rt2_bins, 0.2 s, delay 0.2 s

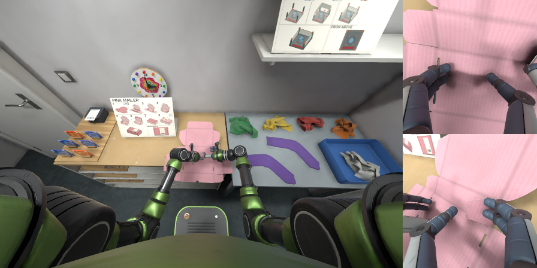R 510 -40 856, 53 54 -66, 57 -80 -20, 46, tips 0 -31 145, 12 33 147, -12 31 146. L 467 61 821, 29 5 -95, 4 -100 -3, 67, tips 0 40 145, 12 -43 147, -12 -47 146. Base. Camera 100 0 1687, 55 1 -83, 1 -100 0

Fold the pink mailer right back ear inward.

0 115 122 152 119 122 129 169 128 128 128 128 129 128 128 128 128 128 128 128 128 128 128 110 128 129 128 128 128 128 128 129 128 128 128 128
